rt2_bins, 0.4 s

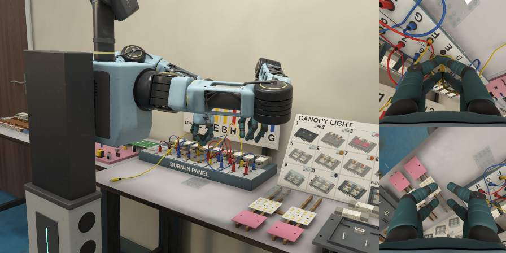R 362 -348 234, -17 12 -98, 57 82 0, 16, tips 19 -16 131, 19 16 131, -19 16 131, -19 -16 131. L 492 -76 145, 15 15 -98, -71 71 0, 0, tips 19 3 131, 19 -6 133, -19 -8 132, -19 8 131. Base. Camera -656 -821 504, 80 56 -22, 58 -81 3

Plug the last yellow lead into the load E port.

0 128 128 128 128 128 128 219 128 128 128 128 128 128 128 128 128 128 128 128 126 126 127 128 128 128 255 128 128 128 128 128 128 128 128 128 128 128 128 128 128 128
